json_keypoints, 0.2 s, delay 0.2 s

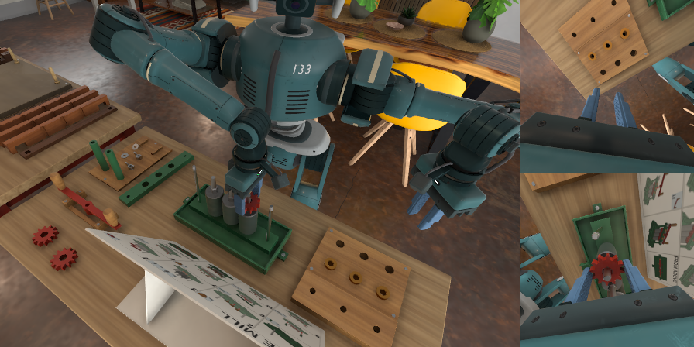R 358 37 956, 1 -1 -100, 99 -16 1, 56. L 306 386 1029, 1 0 -100, -82 -58 -1, 27. Base. Camera 740 201 1475, -66 -24 -72, -38 92 5
{"right": {"points": [357.3, 37.5, 1075.7, 320.5, 43.0, 955.5, 395.6, 30.8, 956.0]}, "left": {"points": [305.0, 386.0, 1149.0, 287.1, 372.2, 1028.8, 325.4, 399.1, 1029.2]}, "base": [0.0, 0.0, 0.000]}

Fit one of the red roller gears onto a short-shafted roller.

{"right": {"points": [357.3, 37.5, 1065.6, 325.5, 42.2, 945.4, 390.7, 31.6, 945.9]}, "left": {"points": [305.3, 386.3, 1149.0, 287.4, 372.4, 1028.8, 325.6, 399.3, 1029.1]}, "base": [-0.2, 0.0, 0.000]}
